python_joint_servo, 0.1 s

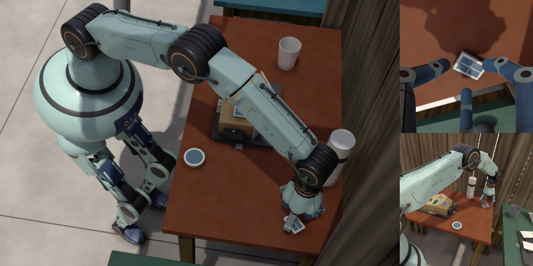R joints 8 54 56 1 62 23, 633 -92 856, -1 0 -100, 85 -52 -1, 50, tips 0 -33 146, 29 16 147, -29 16 147. Torso joints 259. Base. Camera 671 -666 1968, -28 50 -82, 87 49 0
arm.servo_j([0.139, 0.945, 0.977, 0.024, 1.078, 0.400])
arm.gripper.move(0.050)
arm.move_thumb(0.000, -0.033, 0.146)
arm.move_index(0.029, 0.016, 0.147)
arm.move_middle(-0.029, 0.016, 0.147)
torso.move(0.259)
base.move(0.000, 0.000, 0.000)

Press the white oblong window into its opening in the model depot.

arm.servo_j([0.141, 0.957, 0.968, 0.021, 1.068, 0.399])
arm.gripper.move(0.051)
arm.move_thumb(0.000, -0.034, 0.147)
arm.move_index(0.029, 0.016, 0.146)
arm.move_middle(-0.029, 0.016, 0.146)
